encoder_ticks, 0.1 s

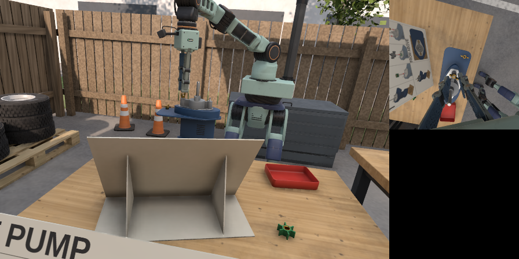R joints 43 67 67 46 -58 91 -128, 645 -248 336, 0 0 -100, -81 -58 0, 25. Torso joints 388. Base. Camera 1473 43 479, -91 -26 -33, -30 95 7
2538,2806,2806,2569,1393,3082,597,25,388,0,0,2048

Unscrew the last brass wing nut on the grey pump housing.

2531,2804,2793,2561,1404,3081,933,25,387,0,0,2048
